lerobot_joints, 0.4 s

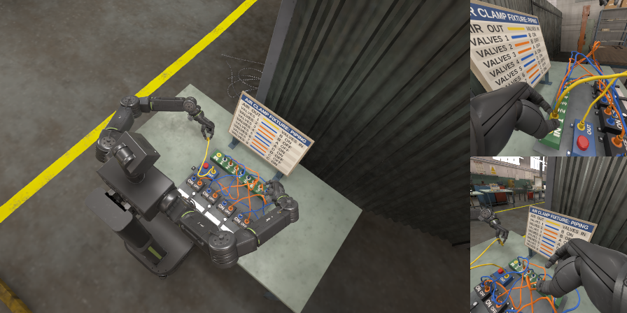R joints 17 132 -34 98 0 65 142, 373 -422 435, -15 55 -82, 97 26 0, 14, tips 13 21 105, 13 58 105, 6 36 62, -8 33 56, -18 33 50. L joints 66 34 -71 90 107 -55 3, 492 -8 220, -48 -40 -78, -62 78 -2, 3, tips 14 -27 104, 14 -48 105, 6 -38 53, -9 -35 47, -18 -35 43. Torso joints 847. Base. Camera -108 -485 1652, 38 19 -90, 62 -78 10
{"right_j1.pos": 17.5, "right_j2.pos": 132.0, "right_j3.pos": -34.5, "right_j4.pos": 97.8, "right_j5.pos": 0.0, "right_j6.pos": 64.9, "right_j7.pos": 142.3, "right_grip.pos": 17, "right_thumb_x.pos": 12.7, "right_thumb_y.pos": 20.6, "right_thumb_z.pos": 104.5, "right_index_x.pos": 12.8, "right_index_y.pos": 58.1, "right_index_z.pos": 105.4, "right_middle_x.pos": 5.6, "right_middle_y.pos": 36.1, "right_middle_z.pos": 62.4, "right_ring_x.pos": -8.3, "right_ring_y.pos": 33.4, "right_ring_z.pos": 55.8, "right_little_x.pos": -17.8, "right_little_y.pos": 32.9, "right_little_z.pos": 49.7, "left_j1.pos": 66.1, "left_j2.pos": 33.9, "left_j3.pos": -71.1, "left_j4.pos": 90.2, "left_j5.pos": 107.1, "left_j6.pos": -55.4, "left_j7.pos": 3.0, "left_grip.pos": 4, "left_thumb_x.pos": 14.2, "left_thumb_y.pos": -27.5, "left_thumb_z.pos": 103.7, "left_index_x.pos": 13.8, "left_index_y.pos": -48.2, "left_index_z.pos": 105.0, "left_middle_x.pos": 5.6, "left_middle_y.pos": -37.7, "left_middle_z.pos": 52.7, "left_ring_x.pos": -8.5, "left_ring_y.pos": -35.5, "left_ring_z.pos": 47.0, "left_little_x.pos": -18.2, "left_little_y.pos": -34.9, "left_little_z.pos": 42.8, "t1.pos": 846.6, "forward.pos": 0.0, "left.pos": 0.0, "turn_left.pos": 0.0}

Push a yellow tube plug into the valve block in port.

{"right_j1.pos": 17.7, "right_j2.pos": 132.1, "right_j3.pos": -34.6, "right_j4.pos": 98.0, "right_j5.pos": 0.1, "right_j6.pos": 64.9, "right_j7.pos": 142.3, "right_grip.pos": 18, "right_thumb_x.pos": 12.2, "right_thumb_y.pos": 20.0, "right_thumb_z.pos": 104.0, "right_index_x.pos": 12.6, "right_index_y.pos": 57.3, "right_index_z.pos": 105.5, "right_middle_x.pos": 5.6, "right_middle_y.pos": 36.2, "right_middle_z.pos": 62.2, "right_ring_x.pos": -8.4, "right_ring_y.pos": 33.5, "right_ring_z.pos": 55.8, "right_little_x.pos": -18.1, "right_little_y.pos": 33.3, "right_little_z.pos": 49.3, "left_j1.pos": 56.6, "left_j2.pos": 17.6, "left_j3.pos": -69.2, "left_j4.pos": 63.6, "left_j5.pos": 112.2, "left_j6.pos": -53.4, "left_j7.pos": -12.1, "left_grip.pos": 0, "left_thumb_x.pos": 16.6, "left_thumb_y.pos": -52.5, "left_thumb_z.pos": 92.6, "left_index_x.pos": 18.1, "left_index_y.pos": -23.6, "left_index_z.pos": 92.4, "left_middle_x.pos": 5.6, "left_middle_y.pos": -37.7, "left_middle_z.pos": 52.6, "left_ring_x.pos": -8.6, "left_ring_y.pos": -35.7, "left_ring_z.pos": 46.8, "left_little_x.pos": -17.7, "left_little_y.pos": -34.1, "left_little_z.pos": 43.5, "t1.pos": 846.5, "forward.pos": 0.1, "left.pos": -0.1, "turn_left.pos": 0.0}
